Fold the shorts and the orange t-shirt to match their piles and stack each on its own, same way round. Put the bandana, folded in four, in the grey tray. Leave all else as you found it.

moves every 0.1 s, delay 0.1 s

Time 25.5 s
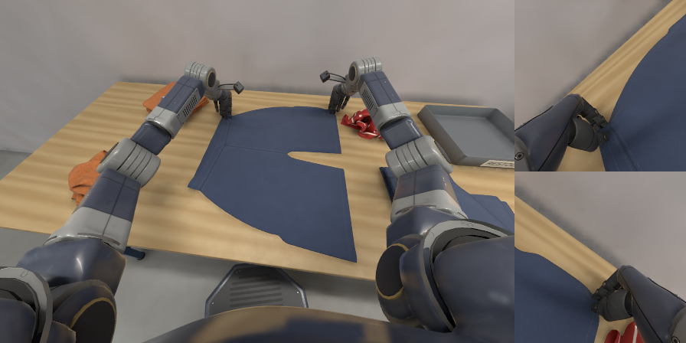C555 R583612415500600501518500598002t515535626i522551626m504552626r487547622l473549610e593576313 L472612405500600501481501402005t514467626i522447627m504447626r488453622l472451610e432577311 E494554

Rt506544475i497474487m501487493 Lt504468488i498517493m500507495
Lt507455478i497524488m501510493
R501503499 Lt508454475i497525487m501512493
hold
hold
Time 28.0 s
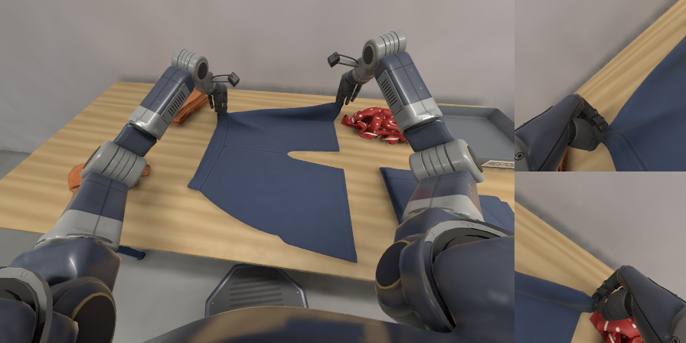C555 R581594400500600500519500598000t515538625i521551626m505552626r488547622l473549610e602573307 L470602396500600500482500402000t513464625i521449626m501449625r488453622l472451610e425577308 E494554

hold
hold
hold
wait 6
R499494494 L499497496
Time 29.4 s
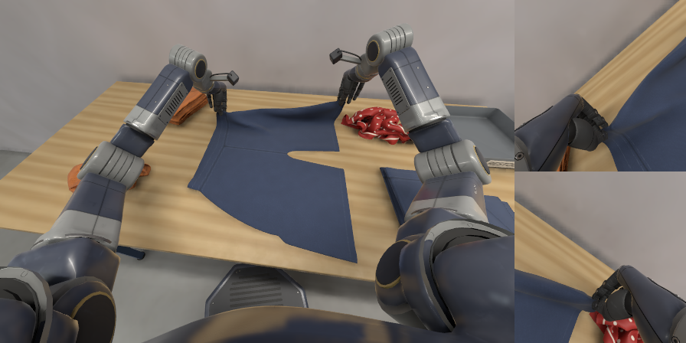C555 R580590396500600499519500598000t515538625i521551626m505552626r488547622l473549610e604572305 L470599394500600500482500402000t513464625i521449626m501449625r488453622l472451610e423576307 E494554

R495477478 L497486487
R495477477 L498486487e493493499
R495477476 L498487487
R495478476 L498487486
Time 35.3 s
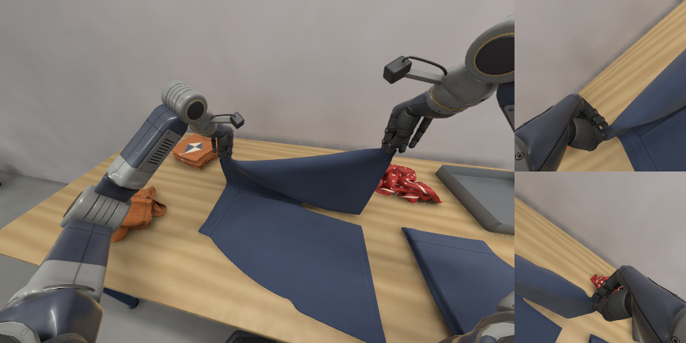C540 R582555339500600499528501596000t515538625i521551626m505552626r488547622l473549610e622552277 L478582368500600500472500404000t513464625i521449626m501449625r488453622l472451610e418576308 E500540

R499500494508500498500e508497482 L498500496508500498500
R498500493511500497500e509497478 L498501496510500497500
R498500493512500497500e509498476 L498501495511500497500
R498500494511500497500m500485492e507502482 L498500496511500497500
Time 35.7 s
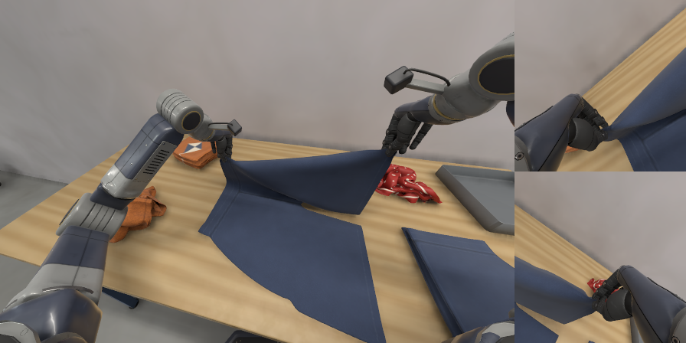C540 R581555338504599511528489595000t515538625i521551626m505552626r488547622l473549610e625551270 L478582367503599511472511405000t513464625i521449626m501449625r488453622l472451610e415581306 E500540

R499500495509500498500e504505489 L499500496509500497500
R499500496506500498500 L499501497507500498500
R499500497503500499500
Rm498485492
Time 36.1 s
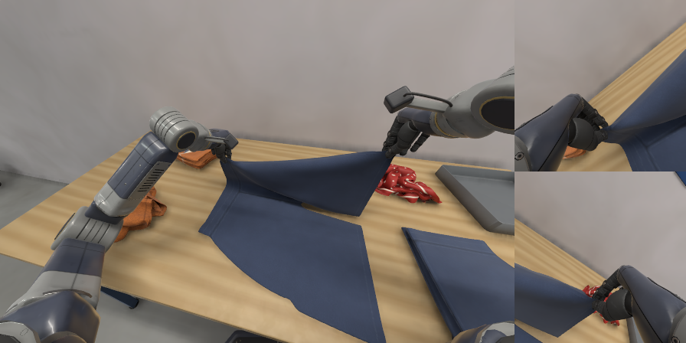C540 R581555337507597524528475593000t516538625i522551626m507553627r488547622l473549610e627553264 L478582367507597524472525407000t513464625i521449626m501449626r488453622l472451610e411587302 E500540

R500499499
hold
hold
hold
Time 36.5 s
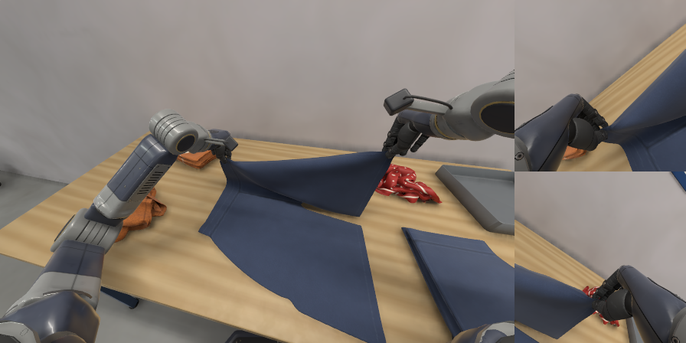C540 R581555337507597524527474593000t516538625i522552626m504551626r488547622l473549610e628553264 L478582367507597525472526407000t513464625i521449626m501449626r488453622l472451610e411587301 E500540

hold
R500500499
hold
hold
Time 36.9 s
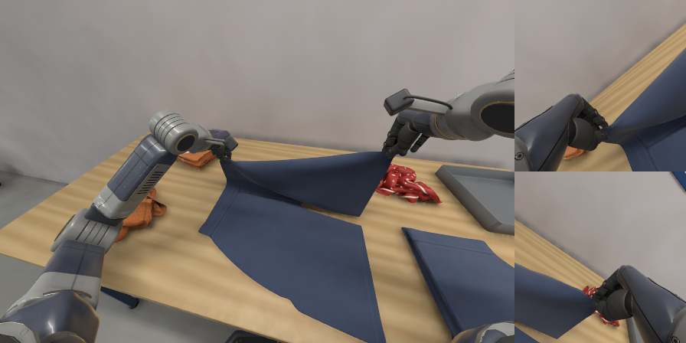C540 R581556337507597524527475593000t516538625i522552626m504550626r488547622l473549610e628553264 L478582367507597525472526407000t513464625i521449626m501449626r488453622l472451610e411587301 E500540

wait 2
R499499501 L499499500 B499500499
R498499504501499500500 L498499503500499500500 B496501498
R497499508 L496499505 B493501496
R496498510500499500500 L495499506501499500500 B490501495
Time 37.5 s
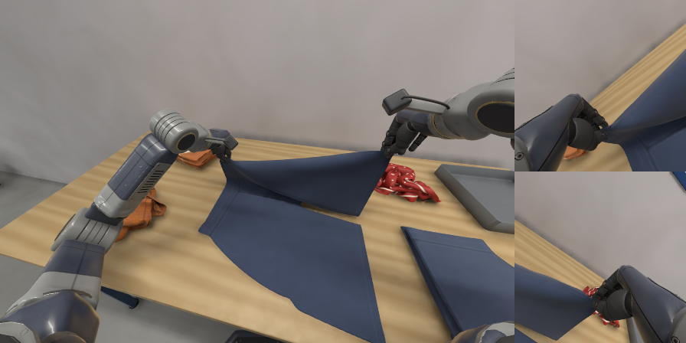C540 R581556338507597525527474593000t516538625i522552626m504550626r488547622l473549610e627553264 L478582368507597525473525407000t513464625i521449626m501449626r488453622l472451610e411587301 E500540

R496498513500499500500 L494499509501498500500 B488502493
R496499515500498500500 L494499510 B487502492
R495499516 L493499511500499499500 B487502492
R495499515 L494499510500499500500 B487502493
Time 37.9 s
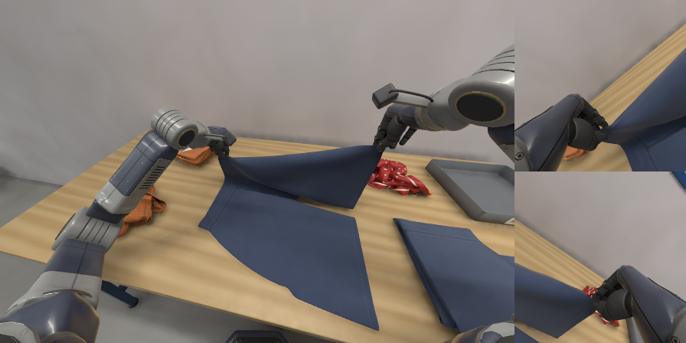C540 R579555345507597525525475594000t516538625i522552626m504550626r488547622l473549610e626553270 L475582372506597525475526407000t513464625i521449626m501449626r488453622l472451610e412587302 E500540

R496499513501499500500 L495499509500499500500 B489502494
R497499509 L496499506501499500500 B491502495
R498500506500499500500 L497500504501499500500 B494501497
R498499503
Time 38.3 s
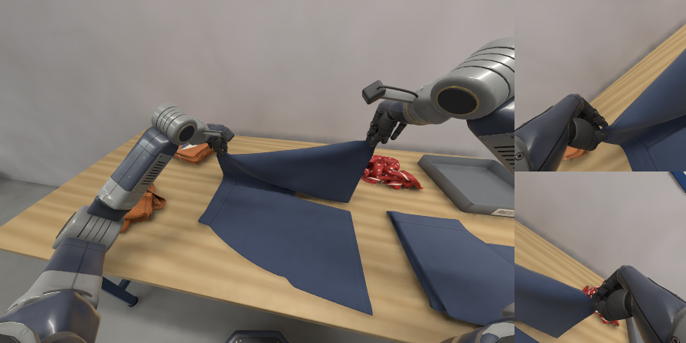C540 R578556350506597525524474594000t516538625i522552626m504550626r488547622l473549610e624552273 L474582376506596526476526406000t513464625i521449626m501449626r488453622l472451610e412586303 E500540

hold
hold
L499499499
hold
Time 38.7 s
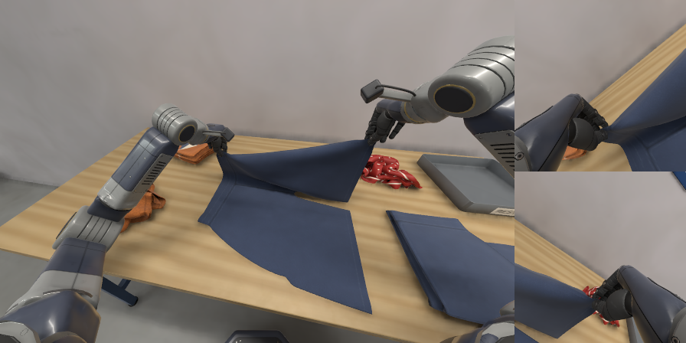C540 R578556351506597525523475594000t516538625i522552626m504550626r488547622l473549610e624552273 L473583376506596526477526406000t513464625i521449626m501449626r488453622l472451610e412586302 E500540

hold
hold
hold
hold
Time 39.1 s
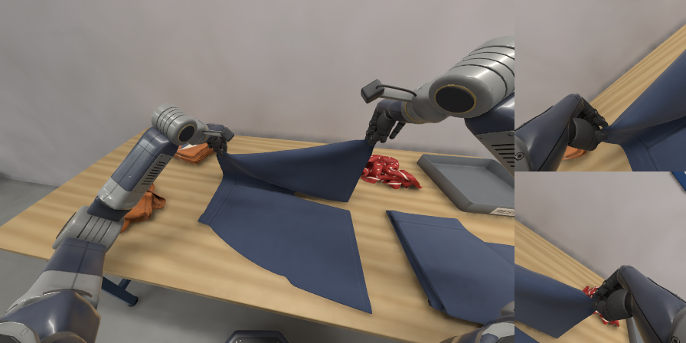C540 R578555351506597525523474594000t516538625i522552626m504550626r488547622l473549610e624552273 L473582376506596526477526406000t513464625i521449626m501449626r488453622l472451610e412586302 E500540

hold
hold
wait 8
R500499500 L500499500 B499500500
R500499502 L500499502 B497501500
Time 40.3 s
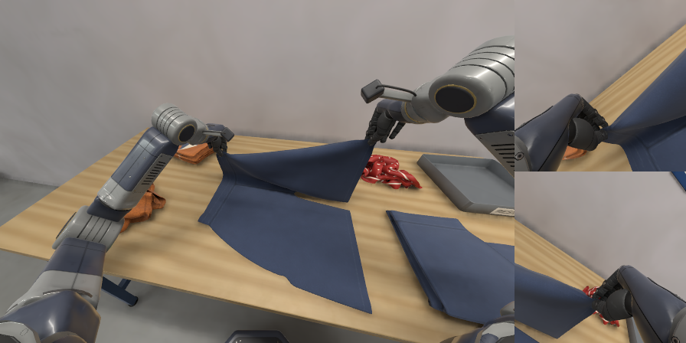C540 R578555351506597525523474594000t516538625i522552626m504550626r488547622l473549610e624552273 L473582376506596526477526406000t513464625i521449626m501449626r488453622l472451610e412586302 E500540

R500499503 L500499503 B496501500
R500499503 L500499503 B495501500
R501499505 L501499505 B494501500
R501499506 L501499507 B492501500
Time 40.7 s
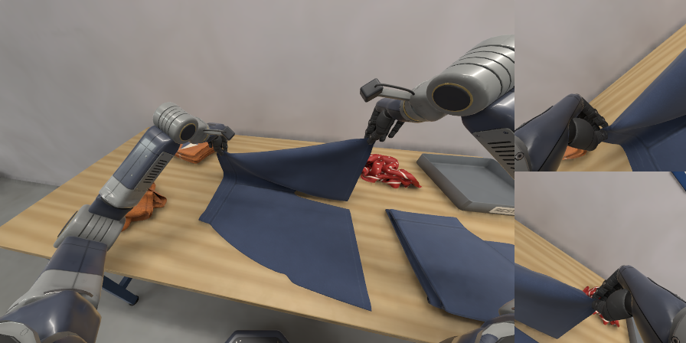C540 R578555353506597525523474594000t516538625i522552626m504550626r488547622l473549610e624552274 L474582378506596526477526406000t513464625i521449626m501449626r488453622l472451610e413586303 E500540

R501499507 L501499507 B491501500
R501499507 L501499507 B491502500
R501499508 L501499509 B490502500
R501499510 L501499511 B489502500
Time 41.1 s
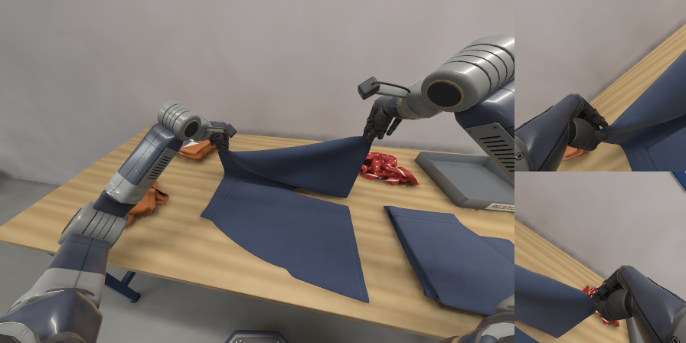C540 R579556356506597525523475594000t516538625i522552626m504550626r488547622l473549610e623553276 L474582382506597526477526406000t513464625i521449626m501449626r488453622l472451610e414585304 E500540

R502499511 L502499511 B488502500
R502499511 L502499511 B487503500
R502499512 L502499512 B486503500
R502498513e496497506 L501499512 B486503500
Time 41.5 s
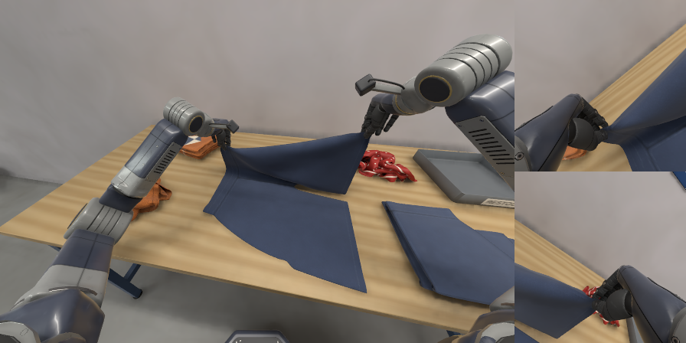C540 R580556361506597525523475594000t516538625i522552626m504550626r488547622l473549610e621553278 L475582387506597525477526406000t513464625i521449626m501449626r488453622l472451610e417583306 E500540

R502498513 L502499513 B485503500
R503499514 L503499514 B485503500
R503499514 L502499514 B484503500
R502499515 L502499515 B484503500
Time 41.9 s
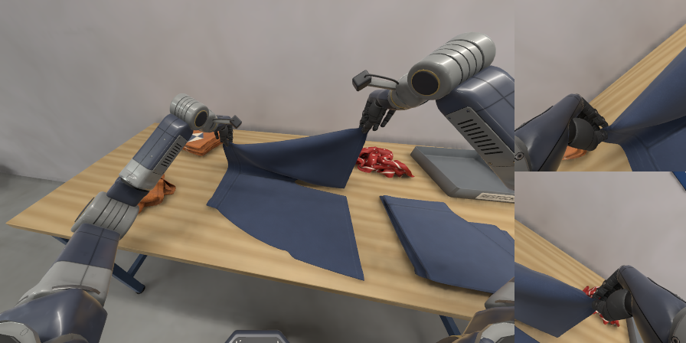C540 R581555368506597525523475594000t516538625i522552626m504550626r488547622l473549610e620552281 L477582393506597525477526406000t513464625i521449626m501449626r488453622l472451610e420581308 E500540

R502499515 L502499515e507491505 B484503499
R502499514t505542476 L503499515 B484503499
R503499515 L503500515 B483503500
R503499515 L502499515 B483503500
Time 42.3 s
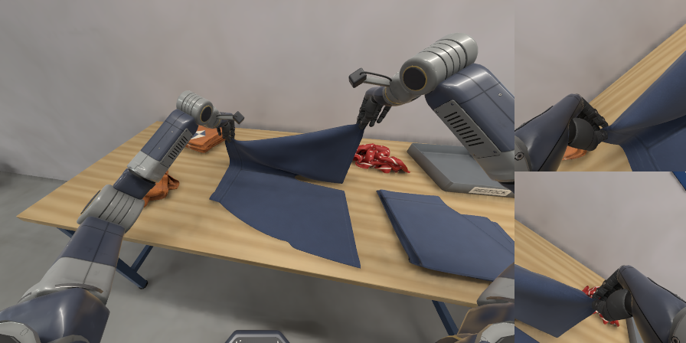C540 R582556375506597525523475594000t516538625i522552626m504550626r488547622l473549610e617552285 L478583400506597525477526406000t513464625i521449626m501449625r488453622l472451610e424578311 E500540

R503499514 L502498515 B483503500
R502499515 L502499515 B484503500
R502499515e493496508 L502499514 B484503500
R502499514 L502499514 B484503500
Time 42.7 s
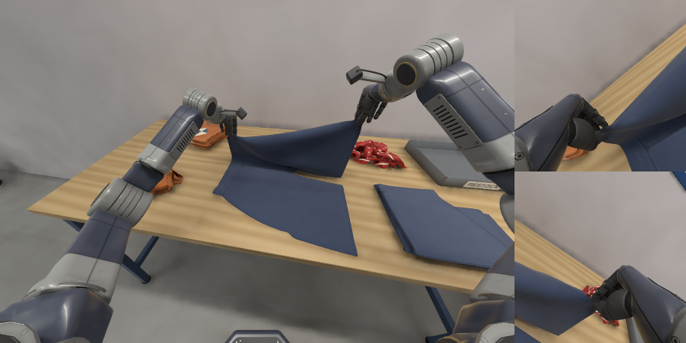C540 R584556382506597525523475594000t516538625i522552626m504550626r488547622l473549610e614552289 L479582408506597525477526406000t513464625i521449626m501449625r488453622l472451610e429575313 E500540

R502498513 L502499514 B484503500
R502498513 L503498513 B485503500
R502499513 L502499513 B486503500
R502499512 L501500512 B487503500
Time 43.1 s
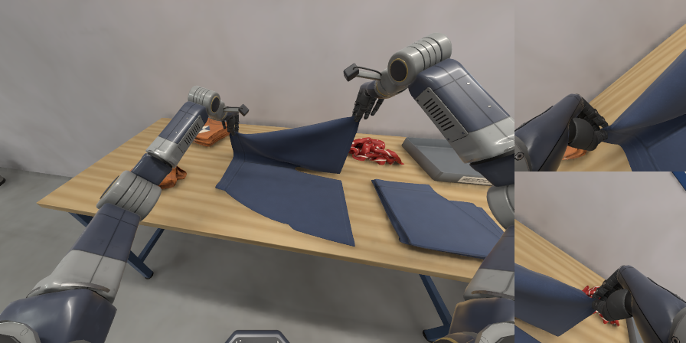C540 R585556389506597525523475594000t516538625i522552626m504550626r488547622l473549610e612551292 L481582414506597525477526406000t513464625i521449626m501449625r488453622l472451610e434572315 E500540

R502499512 L502499511 B487503500
R501499510 L502499510 B488502500
R501499509 L501498509 B489502500
R502498509 L501499509 B489502500
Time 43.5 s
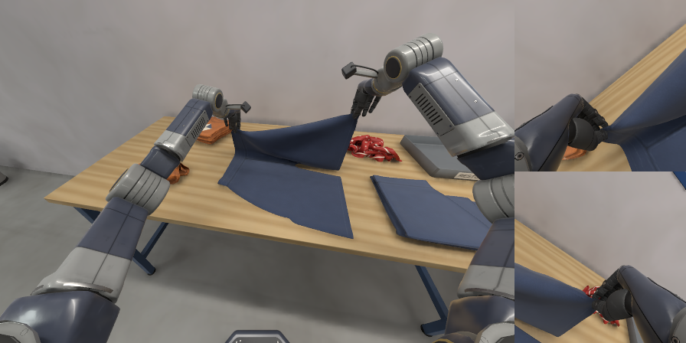C540 R586556394506597525523475594000t516538625i522552626m504550626r488547622l473549610e609550295 L482582420506597525477526406000t513464625i521449626m501449625r488453622l472451610e440568316 E500540

R502499508 L501499509 B490502500
R501498506 L501499506 B492502500
R500499506 L500499505 B493502500
R500499506 L500500505 B493501500
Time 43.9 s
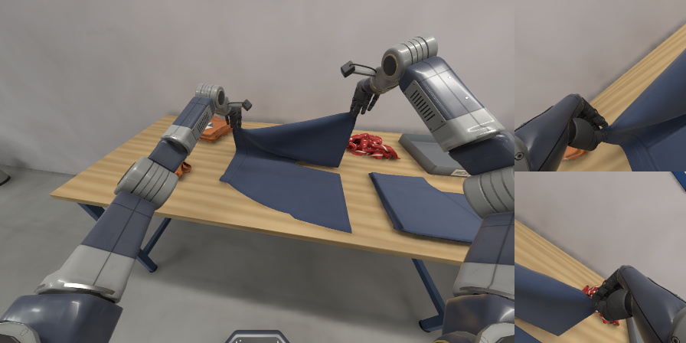C540 R587556398506597525523475594000t516538625i522552626m504550626r488547622l473549610e606550297 L482582424506597525477526406000t513464625i521449626m501449625r488453622l472451610e445564317 E500540

R500499504 L500499503 B495501500
R500498501 L500498501 B496501500
R500499501 L499499501
L499500500 B498500500
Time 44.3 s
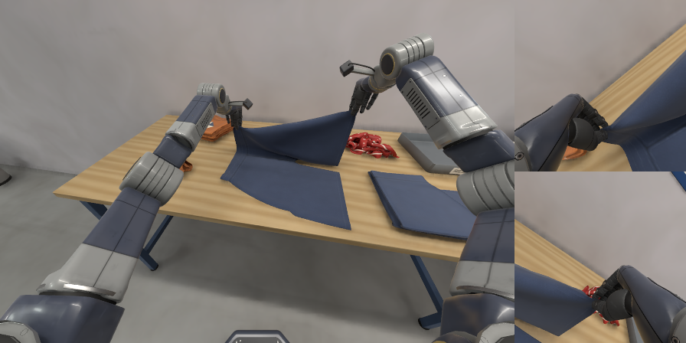C540 R587556401506597525523474594000t516538625i522552626m504550626r488547622l473549610e604550298 L483582426506596526477526406000t513464625i521449626m501449625r488453622l472451610e449561317 E500540

hold
hold
L499499497
hold
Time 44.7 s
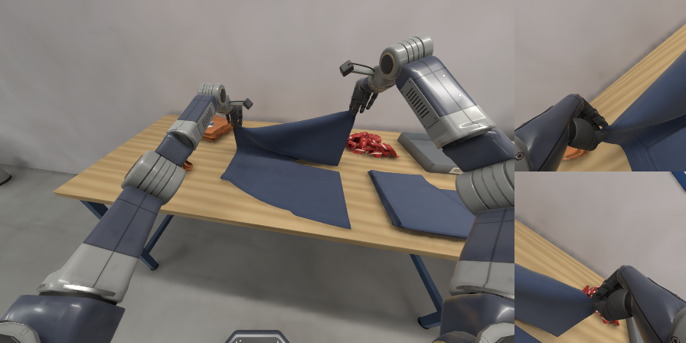C540 R587556401506597525523474594000t516538625i522552626m504550626r488547622l473549610e604550298 L483582427506596526477526406000t513464625i521449626m501449625r488453622l472451610e450561317 E500540

hold
hold
hold
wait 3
R498502494501500500500 L499501495501500500500
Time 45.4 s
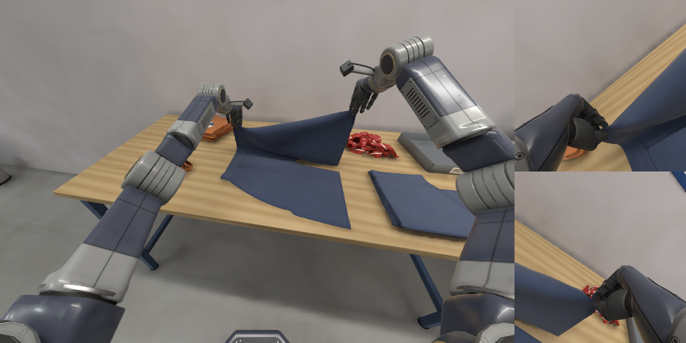C540 R587556401506597525523474594000t516538625i522552626m504550626r488547622l473549610e604550298 L483582427506596526477526406000t513464625i521449626m501449625r488453622l472451610e450561317 E500540

R497506489502500499500 L498503492502500500500
R496510483502500499500 L496505490502500499500
R495513479503500499500 L496506488503500499500
R494515477503500500500 L497508486503500499500
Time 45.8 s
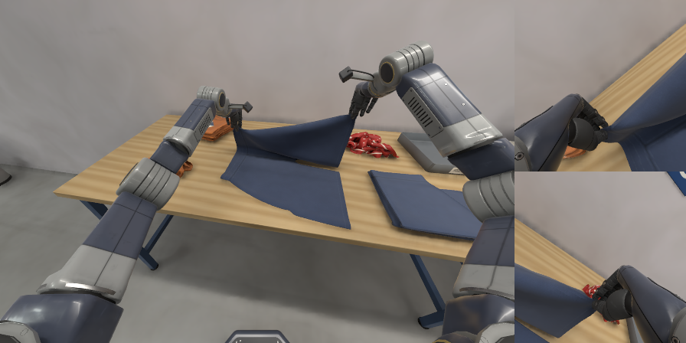C540 R586559397507596527523472593000t516538625i522552626m504550626r488547622l473549610e608553295 L482584425506596528477528407000t513464625i521449626m501449625r488453622l472451610e444566317 E500540

R494516477503500500500 L497508486503500499500
R494515477503500499500e514512484 L497508487503500499500
R494515478503500499500 L497508487503501499500
R495515478503500499500 L497508487503501499500
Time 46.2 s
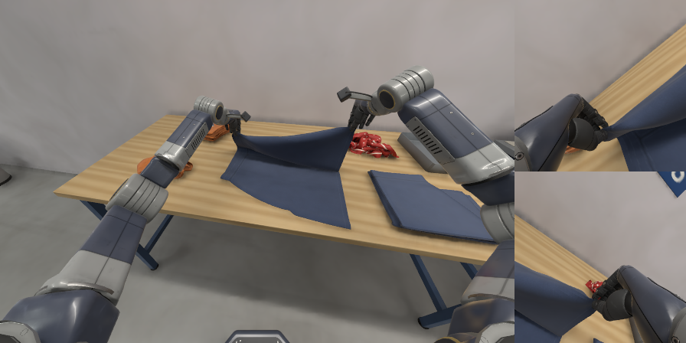C540 R584566388508594532523467592000t516538625i522552626m504550626r488547622l473549610e615560288 L482588420507594532477533408000t513464625i521449626m501448626r488453622l472451610e436576315 E500540

R494516478503500499500 L497508488503500499500
R495516478503500499500 L497508488503500499500
R495516478503500499500 L497508487503500499500
R495517478503500499500 L497508487503500499500
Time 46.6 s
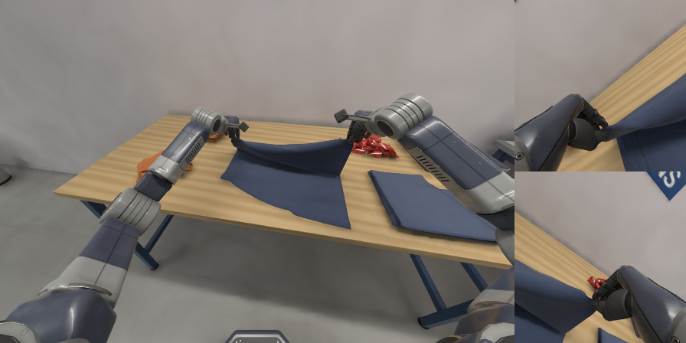C540 R582573379509592537522462590000t516539625i522552626m504550626r488547622l473549610e620567281 L481591415509593537477538410000t513463625i521449626m501448626r488453622l472451610e430583311 E500540

R494517479503500500500e506513486 L497508487503500499500
R495516479503500500500 L497509488503501499500e489513491
R495516479503500499500 L497509488503501499500
R495517479503500499500 L496508488503500499500
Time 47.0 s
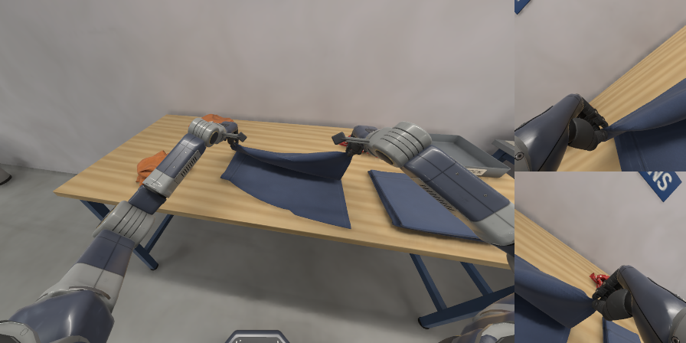C540 R580580370510590542522457588000t516539625i522552626m504550626r488547622l473549610e623573274 L480595410510591541478542412000t513463625i521449626m501448626r488453622l472451610e425590307 E500540

R495517479502500499500 L497509488503500499500
R495517479502500499500 L497508488503500499500
R495518479503500499500 L497508488503500499500
R495517479503500499500e500517483 L497509488503500499500
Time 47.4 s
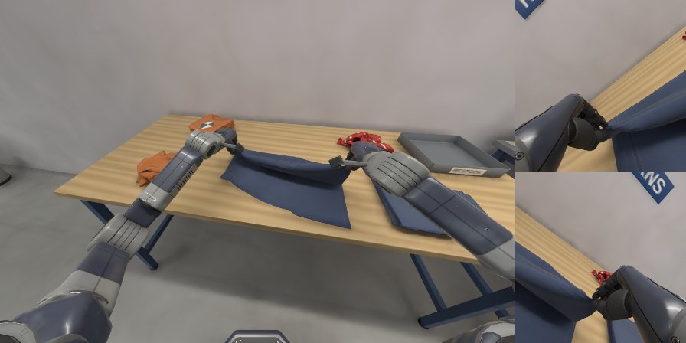C540 R578588361512588545522453586000t516539625i522552626m504550626r488547622l473549610e625581267 L479599405511588545478547414000t513463625i521449626m501448626r488453622l472451610e422597303 E500540

R494517480503500499500e500515483 L497509488503500499500
R495518480503500499500e499516482 L497509487503500499500
R495518480502500499500e499518481 L497509488503500499500
R495518480502500499500e497519480 L497509488503500499500
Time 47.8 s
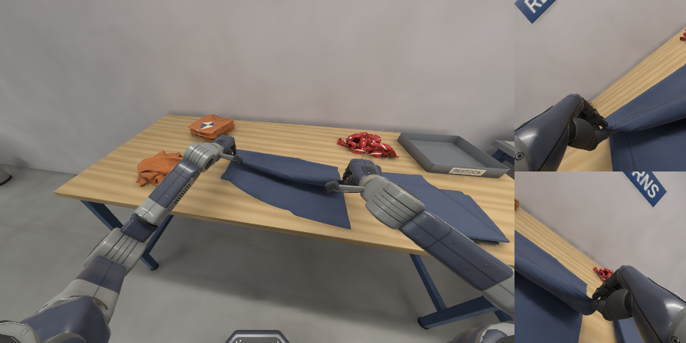C540 R576596353513586550521449583000t516539625i522552626m504550626r488547622l473549610e625589259 L478603401513586549479551417000t512463624i521449626m501448626r488453622l472451610e420604297 E500540

R495518480503500499500e495519477 L496510488503500500500
R495518480503500500500e495518475 L496510488503500500500
R495517480503500500500e494516475 L497509489503500499500
R496515484502500499500e495512479 L498507491
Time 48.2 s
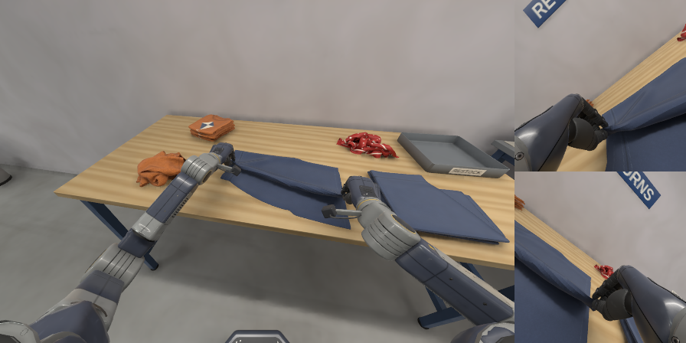C540 R574604345513583553520445581000t516539624i522552626m504550626r488547622l473549610e623597249 L476608396513584553480555419000t512463624i521449626m501448626r488453622l472451610e419611291 E500540

R497510489501500499500e497508486 L498505493502500500500
R498505494e498505494
Re500501499 L499501498
R500500499500500500500
